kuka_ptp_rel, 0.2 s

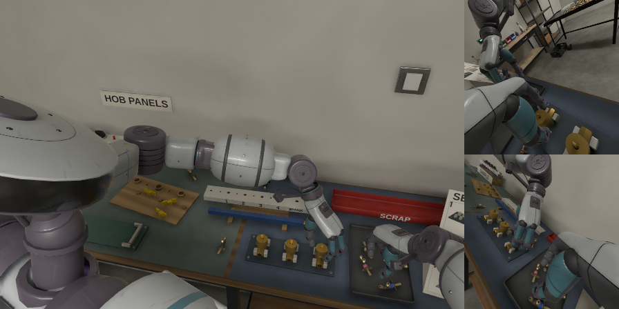R joints 111 66 -118 99 114 -26 -30, 689 -323 98, 3 12 -99, 70 70 11, 28, tips 21 24 153, 22 91 155, 9 54 93. L joints 91 16 -91 77 102 -55 -49, 682 -165 60, 1 3 -100, 20 98 3, 40, tips 21 -28 153, 34 -88 155, 9 -88 154. Torso joints 525. Base. Camera -62 -386 954, 66 47 -59, 56 -83 -3

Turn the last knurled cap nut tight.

R: PTP_REL {A1 0.16, A2 0.05, A3 -0.01, A4 0.09, A5 -0.10, A6 -0.04, A7 0.11}
R: GRIP(27.5)
L: PTP_REL {A1 2.35, A2 2.13, A3 -4.21, A4 5.58, A5 -8.92, A6 8.25, A7 20.56}
L: GRIP(40.0)
L: SET_thumb({thumb_x 1.4, thumb_y 0.1, thumb_z 0.0})
